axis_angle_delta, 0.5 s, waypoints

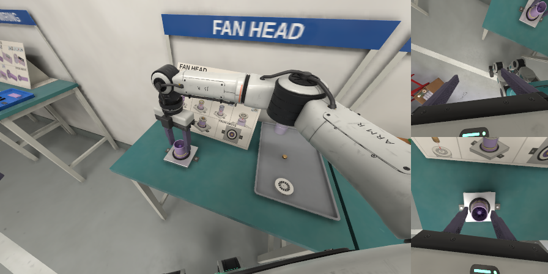R 524 24 865, 0 0 -100, -64 -77 0, 68. L 304 356 1085, 0 0 -100, 0 -100 0, 128. Base. Head -10 45. Camera 150 -14 1271, 70 -12 -71, -17 -99 0

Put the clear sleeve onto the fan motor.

right position: -2.4 -4.6 3.4; rotation: 0.00 -0.15 0.99 0.5
left position: 0.0 0.0 0.0
base: 0.0 0.0 0.0
